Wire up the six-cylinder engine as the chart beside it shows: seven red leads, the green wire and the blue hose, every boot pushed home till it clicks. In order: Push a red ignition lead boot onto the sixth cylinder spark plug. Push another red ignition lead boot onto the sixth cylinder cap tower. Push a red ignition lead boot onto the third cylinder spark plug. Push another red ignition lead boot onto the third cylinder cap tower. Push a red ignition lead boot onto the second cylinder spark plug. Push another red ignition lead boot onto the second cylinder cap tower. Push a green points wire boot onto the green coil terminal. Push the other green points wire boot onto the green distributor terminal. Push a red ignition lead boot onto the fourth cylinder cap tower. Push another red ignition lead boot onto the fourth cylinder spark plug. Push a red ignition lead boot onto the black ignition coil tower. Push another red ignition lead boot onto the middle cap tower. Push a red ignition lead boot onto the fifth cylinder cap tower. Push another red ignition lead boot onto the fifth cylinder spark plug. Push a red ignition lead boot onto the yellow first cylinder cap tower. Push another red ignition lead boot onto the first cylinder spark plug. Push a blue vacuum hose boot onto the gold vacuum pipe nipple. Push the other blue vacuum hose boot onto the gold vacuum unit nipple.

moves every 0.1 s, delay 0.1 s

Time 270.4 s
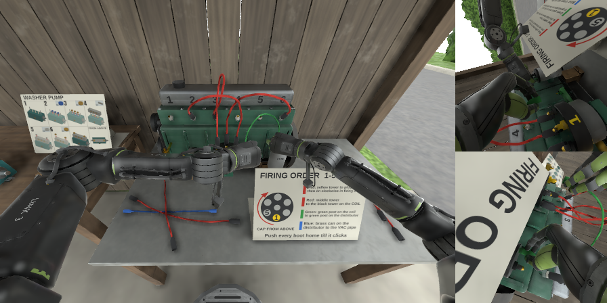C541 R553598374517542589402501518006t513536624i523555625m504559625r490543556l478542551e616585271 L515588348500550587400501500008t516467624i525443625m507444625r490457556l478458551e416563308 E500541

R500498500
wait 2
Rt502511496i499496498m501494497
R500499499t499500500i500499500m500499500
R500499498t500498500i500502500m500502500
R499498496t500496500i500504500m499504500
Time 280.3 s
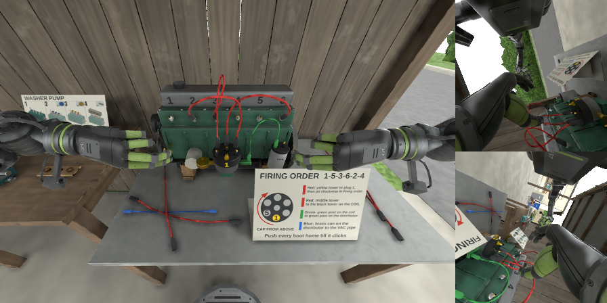C541 R549560321447541575419503441068t515505624i524588625m506588625r490540566l478539560e633557241 L456559320563543565426508567068t515495625i524411626m506412625r490459566l478461559e366550248 E500541

R499493499493494496500 L495495501499500506500
L499498500500500503500
R499499499499499500500
hold
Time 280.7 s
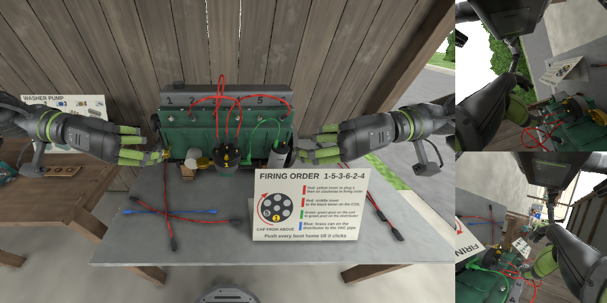C541 R549558320444550565424501434068t515505624i524588625m506588625r490540566l478539560e631562251 L453558320559550564427500568068t515495625i524411626m506412625r490459566l478461559e367548250 E500541

R500499498 L500498499
hold
hold
hold
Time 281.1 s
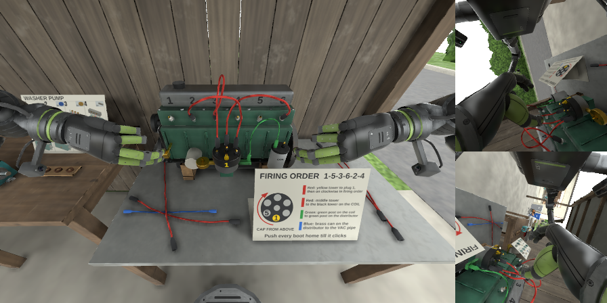C541 R549558320443550565425500434068t515505624i524588625m506588625r490540566l478539560e631562252 L453557320559550564426500568068t515495625i524411626m506412625r490459566l478461559e367548250 E500541

R501500500 L501499499
hold
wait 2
B499503500
B497512500
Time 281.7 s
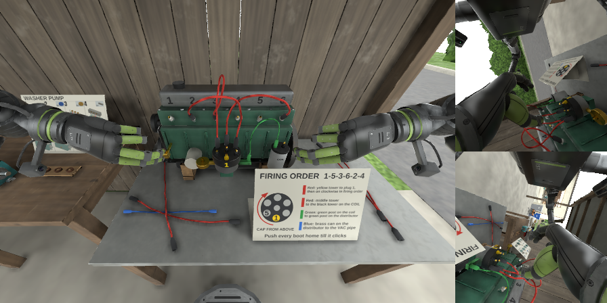C541 R549558320443550565425500434068t515505624i524588625m506588625r490540566l478539560e631562252 L453557320559550564426500568068t515495625i524411626m506412625r490459566l478461559e367548250 E500541

B493526501
B490539501
B488549501
R494497498500500499500 B487553501
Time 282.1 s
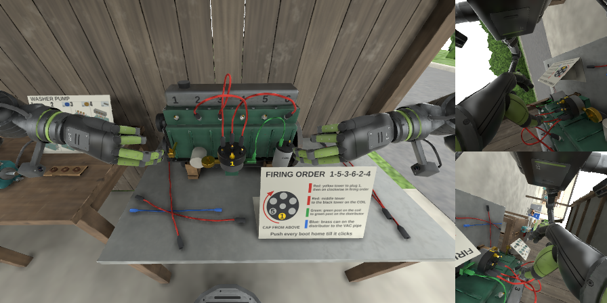C541 R548558320443550565425499434068t515505624i524588625m506588625r490540566l478539560e628562251 L452557320558550564426499568068t515495625i524411626m506412625r490459566l478461559e364549249 E500541

L499499500 B486551501
B488546501
B491536501
R506501500 B494523501
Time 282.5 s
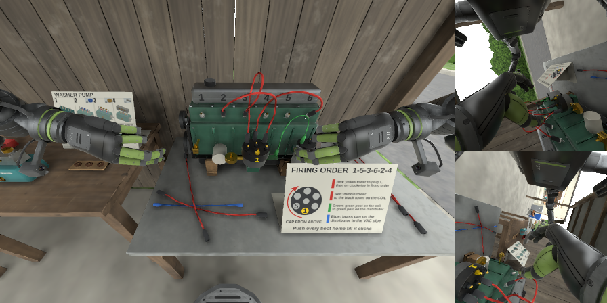C541 R549557320444551565425500434068t515505624i524588625m506588625r490540566l478539560e632562252 L453558321559550564427500568068t515495625i524411626m506412625r490459566l478461559e368548251 E500541

hold
hold
hold
hold
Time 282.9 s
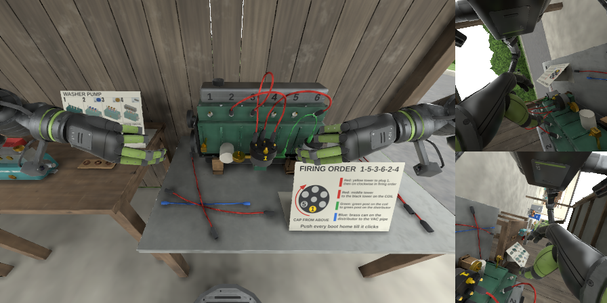C541 R550558320443551565425500434068t515505624i524588625m506588625r490540566l478539560e632562251 L454557321559550564426500568068t515495625i524411626m506412625r490459566l478461559e368548251 E500541

hold
hold
hold
hold
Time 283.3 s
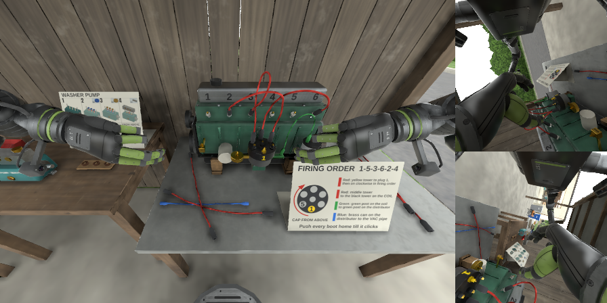C541 R549558320443551565425500434068t515505624i524588625m506588625r490540566l478539560e631562252 L453557321559550564426500568068t515495625i524411626m506412625r490459566l478461559e367548250 E500541

hold
L501504499503496498500t500494500i500507500m500507500
L499511497505492495500t500489500i500512500m500512500
L498526495504489492500t500489500i500511500m500512500
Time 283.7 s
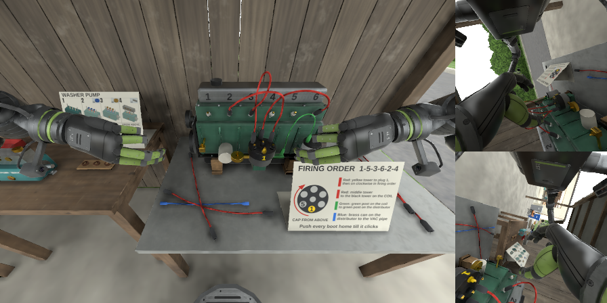C541 R549558320443551565425500434068t515505624i524588625m506588625r490540566l478539560e630562252 L453558321558548566425500566066t515493625i524413626m506413625r490459566l478461559e366549249 E500541

L498540495503487490500t500490500i500512500m500512500
L500549496500486489500t500491500i500505500m500505500
L503552496496487490500t500498500i500505500m500504500
L506552497492489492500t500497500
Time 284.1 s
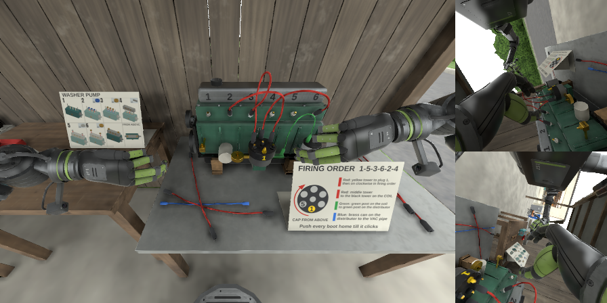C541 R549558320443551565425500434068t515505624i524588625m506588625r490540566l478539560e631562252 L452574320550538578414509551038t515480625i524428626m506428625r490459566l478461559e365555237 E500541

L509552497488490493500t500496499i500504499m500503499
L511549498486491494500t500498500i500501500m500501500
L512547498485491495500t500499500
L513543499484492496500
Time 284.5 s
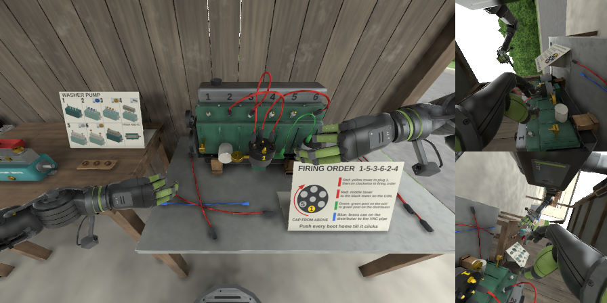C541 R549558320443551565425500434068t515505624i524588625m506588625r490540566l478539560e631562252 L456596319542546578409526534031t515476624i524431625m506430625r490459566l478461559e365556239 E500541

L513540499483492497500
L514535499482493498500
L515532499482494499500
L515529500482494499500
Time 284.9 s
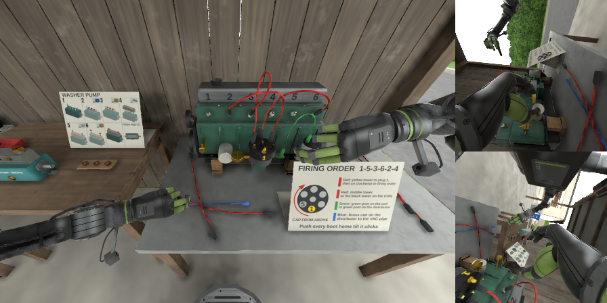C541 R549558320443551565425500434068t515505624i524588625m506588625r490540566l478539560e631562252 L461615318536563569408536515032t515477624i524430626m506430625r490459566l478461559e367560250 E500541

L514527500482494500500
L514525500482494500500
L513524501483494501500e509521516
L513523501483494501500
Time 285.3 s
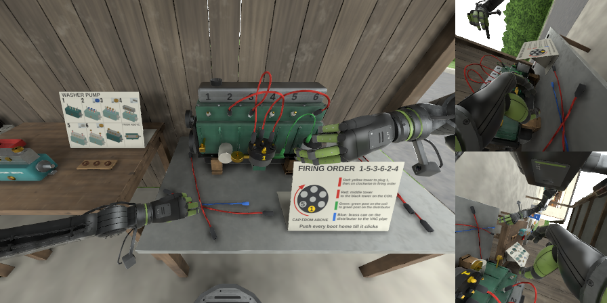C541 R549558320443551565425500434068t515505624i524588625m506588625r490540566l478539560e631562252 L467628318531580552408538496032t515477624i524430626m506430625r490459566l478461559e370568260 E500541

L513522500482494502500
L512520501482494502500
L511519501482494502500
L510519502482494503500
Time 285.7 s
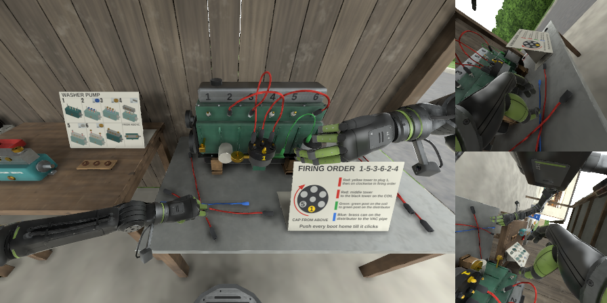C541 R549558320443551565425500434068t515505624i524588625m506588625r490540566l478539560e631562252 L472639317525592531408532479032t515477624i524430626m506430625r490459566l478461559e375575268 E500541

L510518502483495503500
L509517501483495503500
L507517501483494504500
L506516501484495504500
